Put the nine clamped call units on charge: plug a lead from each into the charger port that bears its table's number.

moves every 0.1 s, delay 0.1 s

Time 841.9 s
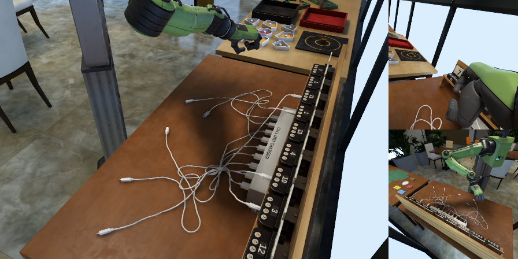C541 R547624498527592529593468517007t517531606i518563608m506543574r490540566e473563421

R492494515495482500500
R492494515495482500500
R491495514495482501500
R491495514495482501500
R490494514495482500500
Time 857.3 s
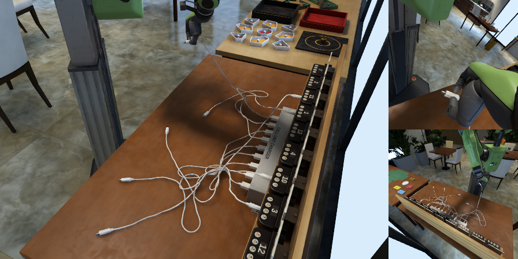C541 R496622507491599491475506597000t518536606i519556608m506545563r490543555e490511457

R529517497505514489500
R529517494505515489500
R527516494504516490500
R524514492503517490500
R522512491503517491500
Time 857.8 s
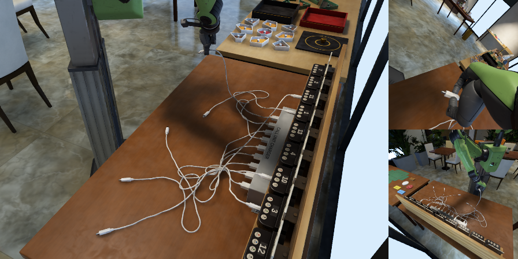C541 R512631505509600500502500600000t518536606i519556607m506545563r490543555e489524444

R521511489503517492500
R519511487502518493500
R517509486501518493500
R515508486501518493500
R514507485502518494500
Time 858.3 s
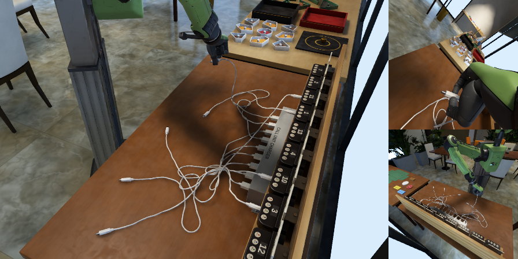C541 R522637498523597499533493594000t518536606i519556607m506545563r490543555e484537432

R513506483502519495500
R513506482502519495500
R511505482502519496500t503517491i504483488
R510505482502518496500
R509504482503518496500
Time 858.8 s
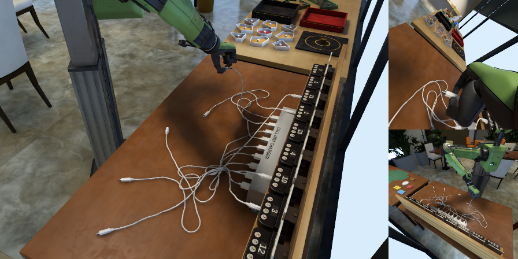C541 R529640489530595494562486577000t518536606i519556607m506545563r490543555e475549423

R508504481503519496500
R507503480503519497500
R506503480503519497500
R506503479503519497500
R505503479503519497500
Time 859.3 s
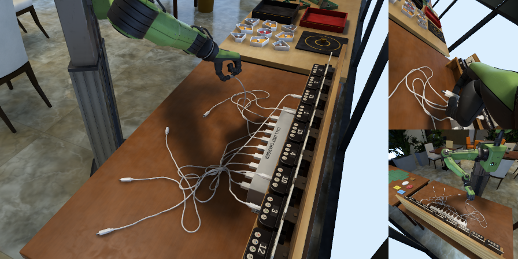C541 R533642479532594489581479554000t519536606i519556607m506545563r490543555e465562417

R504502479503519497500
R503502480503519497500
R502501480503519497500
R502501480503519497500
R502501480504519497500
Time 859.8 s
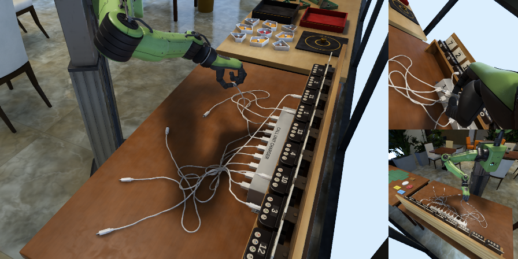C541 R535643467532593483594471519000t519536606i519556607m506545563r490543555e455575415

R502502479504519497500
R501501479504518497500
R501501480504518498500e492519503
R501501480504518497500e494518504
R501502480504519497500
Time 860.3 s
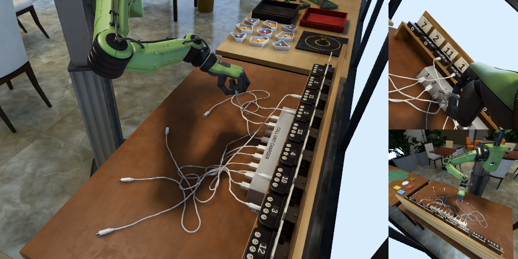C541 R535644456530593480593467484000t519536606i519556607m506545563r490543555e448587417

R500501480504519497500
R500501480504519497500
R500501481504518497500
R501502481504518497500
R501502481504519497500
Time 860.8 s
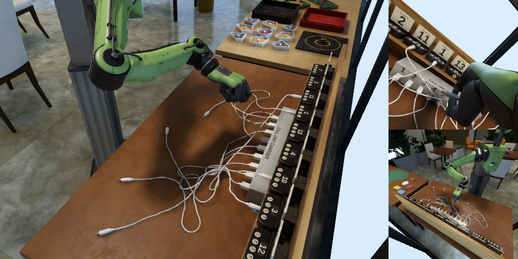C541 R535645446528594478580465452000t519536606i519556607m506545563r490543555e445598420

R501503481504519497500
R501503481504519498500
R501502481504519498500
R501502482504519498500
R501502482504518498500
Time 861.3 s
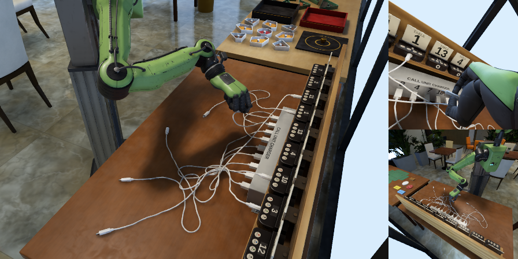C541 R535647437524594477560467427000t519536606i519556607m506545563r490543555e446610425

R502503482504518498500
R502503481504519498500
R503503481504519499500
R503503482504519500500
R503503482504519500500
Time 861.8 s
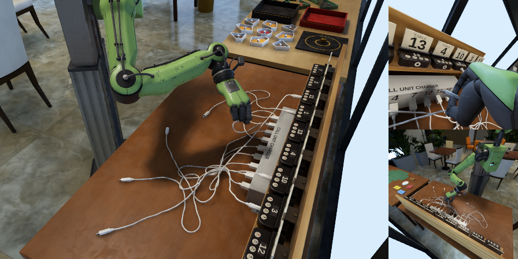C541 R536649427519595478531472409000t519536606i519556607m506545563r490543555e451618431

R503503482504519499500
R504502482504518499500
R505502482504518499500
R505502483505519499500
R505502483505519499500
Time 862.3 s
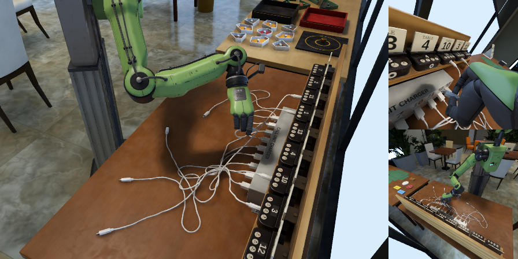C541 R539651417513597480495481402000t519536606i519556607m506545563r490543555e461622437

R506501484505518499500t501517491
R507501483505518499500
R507500483505518499500
R508500484505518498500
R510501486506518498500
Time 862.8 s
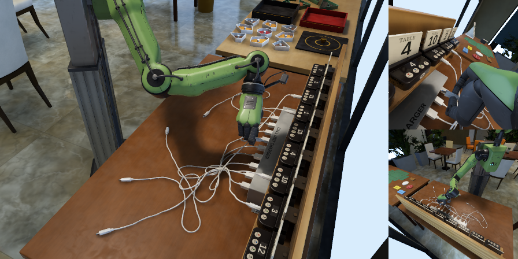C541 R542652409509599487462491408000t519536606i519556607m506545563r490543555e473621441

R512503487507516498500
R514506489505509497500
R514508491503503496500
R509505495
hold
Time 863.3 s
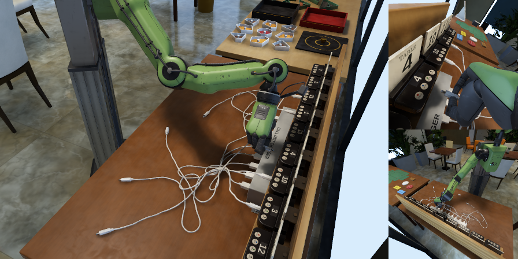C541 R549655403512599494446502416000t519536606i519556607m506545563r490543555e485616445

hold
R500500500500500500500
hold
hold
R505500499501498500500
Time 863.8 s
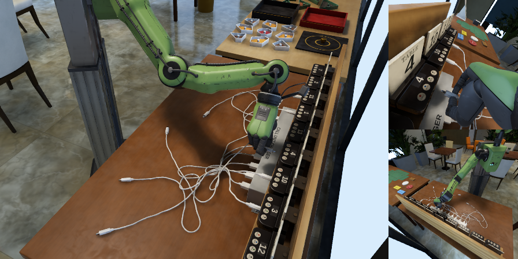C541 R550655403512599495446502416000t519536606i519556607m506545563r490543555e486616446

R509500497503497500500
R510500496503498499500
R508500497
R505500498501500499500
R504499498501500499500
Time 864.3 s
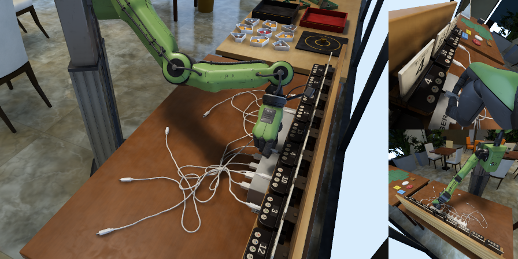C541 R553656402513599499448506415000t519536606i519556607m506545563r490543555e489614446

R505499498501500499500
R506500498502500499500
hold
hold
hold
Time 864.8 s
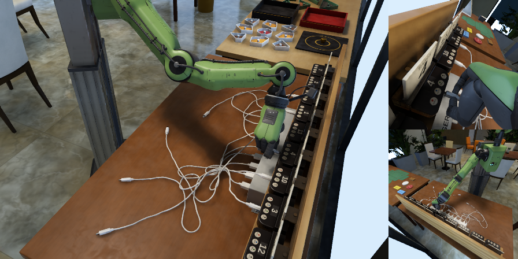C541 R554655401514599501448508415000t518536606i519556607m506545563r490543555e491612447

R504501499
R506501499500499499500
R507501499501499499500
R508500498501499499500
R509500499501499498500
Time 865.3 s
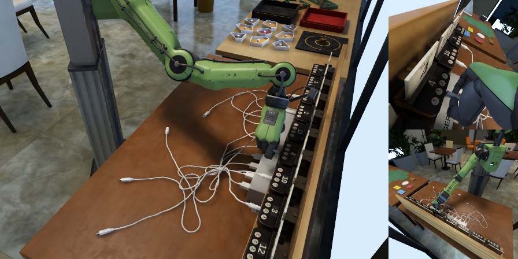C541 R555656401515599502448509415000t517536606i519556608m506545563r490543555e492612447

R508501499
R507500500
Rt504515492i504482487
hold
Rt504516490i504483488
Rt503512493i503486492
R505500501t501504498i501495498
R504500501t500499500i500499500
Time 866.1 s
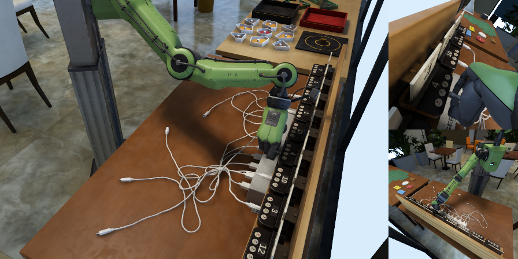C541 R557656401516599502448511415000t515537605i518557608m506545563r490543555e493611448

Rt501497501i500501500
R501501501t501495502i500501499
R499499502t500495501i500502499
R498496502t500498500
R497489502500500501500t500500499i500500499
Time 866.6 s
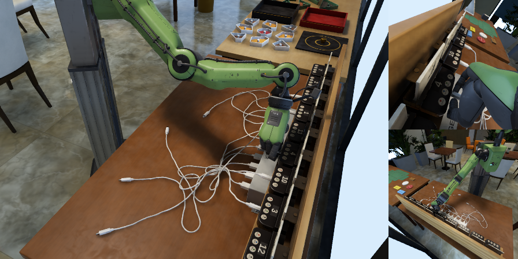C541 R558656401516599502449510415006t516533606i518562609m506545563r490543555e493611448

R494483502499500502500
R489477506498499504500i500498499
R483477511498498506500t501499500i500501499m500499505r500498504
R483485515496493506500i500501500m500498507r500497506
R485495518495487506500t502499501m500498508r500498508
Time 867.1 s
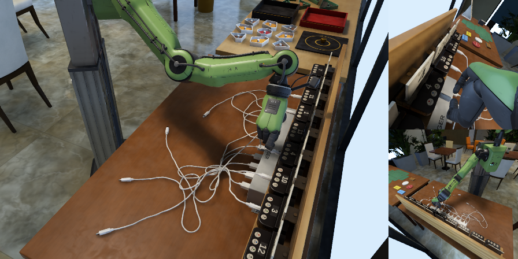C541 R555648403512599500450507414005t515533605i518561608m506545563r490543555e490611446

R488503519494483505500t501499501m500500506
R489505519494483503500m500500502r500500504
R488507522494483503500m500500502r500500503
R486507525495483503500m500500502
R485509528496482503500
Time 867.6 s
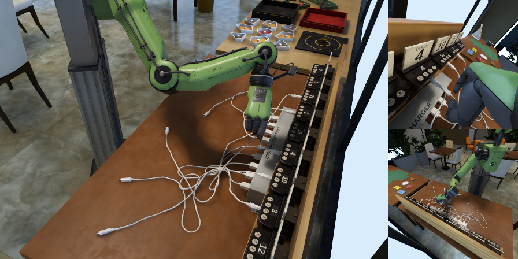C541 R547647411505600492472494404006t517531606i518563608m506543572r490540565e478619443

R484510530497482503500
R483510530498482503500
R484510529498482502500
R486509526498482501500
R488508524498482500500
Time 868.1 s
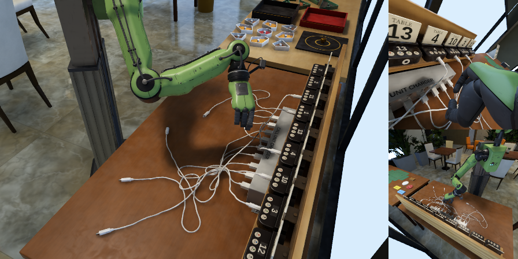C541 R537652427504599486508486401006t517531606i518563608m506543574r490540566e463625441

R489508523499482500500
R488508523499482500500
R487508524499482500500
R486509525500482500500
R486509526501482500500
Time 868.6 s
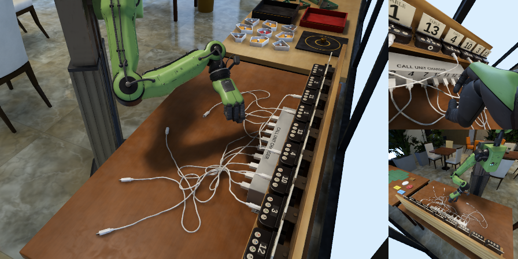C541 R531655438509599485537483409006t517531606i518563608m506543574r490540566e449625437

R485509527501482501500
R484510529502481501500
R483510531503482500500
R482511532504482500500
R481511533505482500500
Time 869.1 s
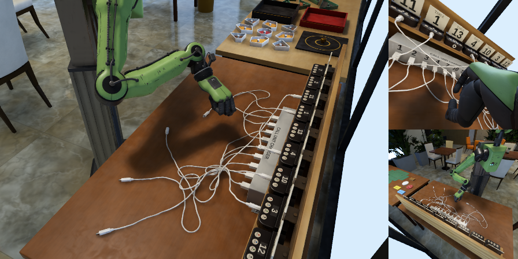C541 R523660453512599491568485428006t517531606i518563608m506543574r490540566e437623435

R479513536507483500500
R478514537508484500500
R478516534509487500500
R481517529509490500500
R487519519508494500500
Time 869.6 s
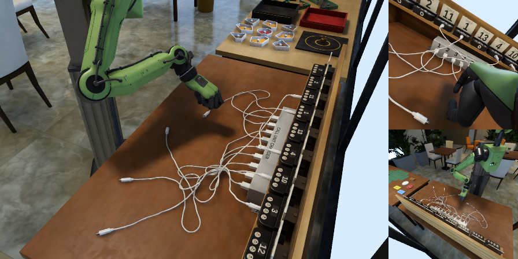C541 R512667471513599507586492449006t517531606i518563608m506543574r490540566e424623437

R493520509
R497513503502499501500
R499505501
hold
hold
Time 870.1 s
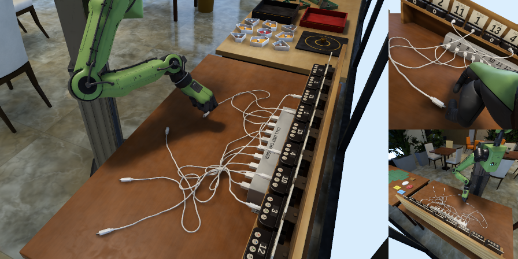C541 R509674477512598515589496454006t517531606i518563608m506543574r490540566e417625441

R503511507502500500500t500497500i499503500
R506521514503500501500
R506524513502499502500
R504521508500499503500
R502517503
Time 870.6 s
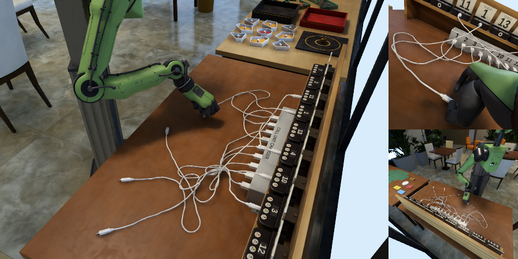C541 R511682481510598517589499454011t517529606i517566608m506543574r490540566e416633452

R500512500
R500506499
R500502500500500500500
hold
hold
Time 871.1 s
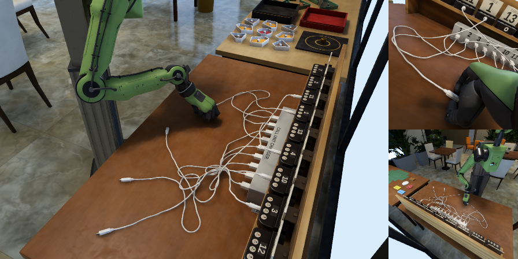C541 R511686482508598518589501455011t517529606i517566608m506543574r490540566e416636456

Rt500504500i500496500
Rt500505500i500495500
hold
Ri500495500
Ri500495500
Rt500501500i500495500
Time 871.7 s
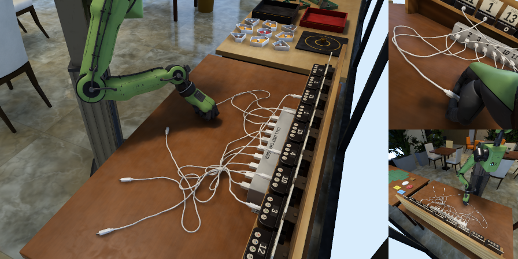C541 R511686482508598518589501455004t517533606i518561608m506543574r490540566e416636456

Ri500499500
Rt501505497i501494497m500500499r500500499
Rt502512493i503488492m500500497r500500497
Rt503517489i504483488
Ri502485489m500500497r500500497
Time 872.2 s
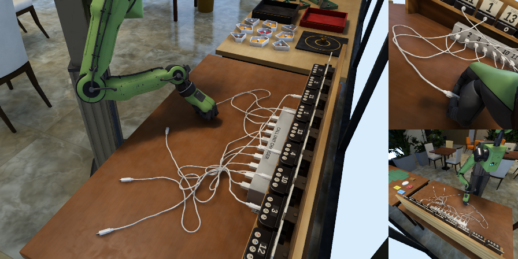C541 R511686482508598518589501455001t517535606i519557608m506543573r490540566e416636456

Rt503517490i500484490m500500497r500500497
Rt503517491m500500497
Rm500500497r500500497
Rm500500497r500501497
hold
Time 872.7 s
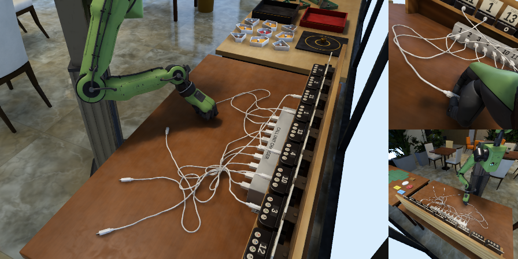C541 R511686482508598518589501455000t517536605i519556607m506543568r490540560e416636456

Rm500500497r500501497
hold
hold
R500492500499500500500m500501498r500501499
R500483500499499499500
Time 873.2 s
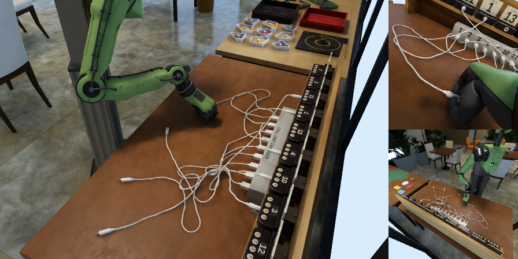C541 R511686482508598518589501455000t517536605i519556607m506544564r490542557e416636456

R500473501497495497500
R500467502495491495500
R501464502493489495500
R501466503493489495500
R501479503495493497500
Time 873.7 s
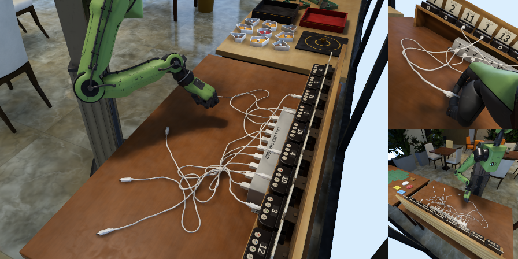C541 R511672482513599512593492465000t517536605i519556607m506545563r490543556e417631448

R500493501
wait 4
R500500500
hold
hold
B498500503
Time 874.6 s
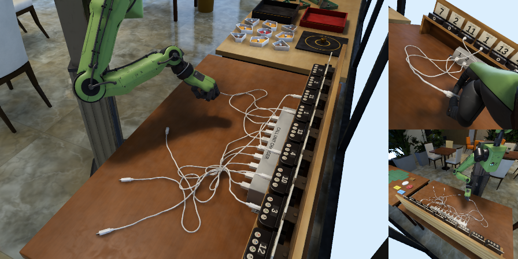C541 R512667482515599508595488471000t517536605i519556607m506545563r490543556e419629444

R500500500 B494500513
B487500526
B480499539
R499499501 B473499549
B468499558
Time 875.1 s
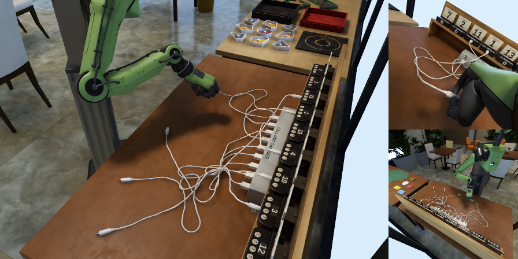C541 R511667489514599509597489478000t517536605i519556607m506545563r490543556e421628444

B464498566
R500500500 B462498573
B462498575
B462498575
B463498574
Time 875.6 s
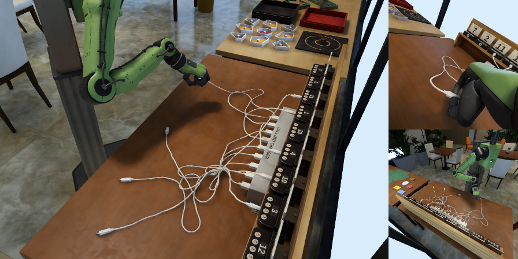C541 R502667508511599512599488503000t517536605i519556607m506545563r490543556e426629443

B467498567
B471498559
B477499547
B483499533
R500500500 B491499520
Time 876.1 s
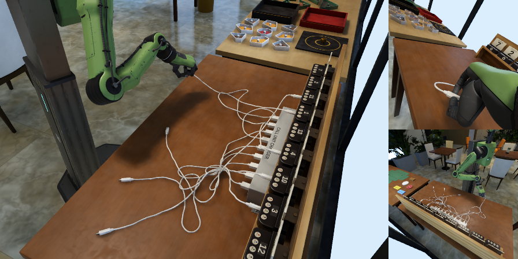C541 R492667524508599515596488524000t517536605i519556607m506545563r490543556e431629444

hold
R501500500
hold
hold
hold
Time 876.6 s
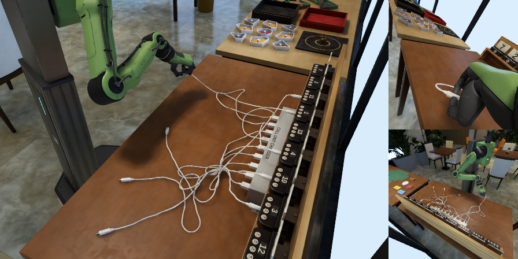C541 R489667526508599515595488528000t517536605i519556607m506545563r490543556e433629443

R499500500
hold
hold
hold
R503504499501495498500 B500500500
